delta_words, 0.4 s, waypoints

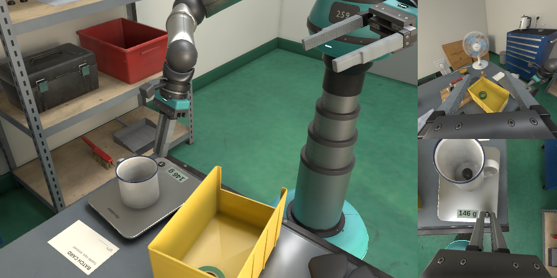R -118 548 752, -25 94 -22, -68 0 73, 12. L 169 223 546, -92 29 -26, -27 3 96, 80. Camera 611, 0 57 82, 100 1 0

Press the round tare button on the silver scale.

R right 20 up 71 away 17 tipaway 0 open 53 L right 0
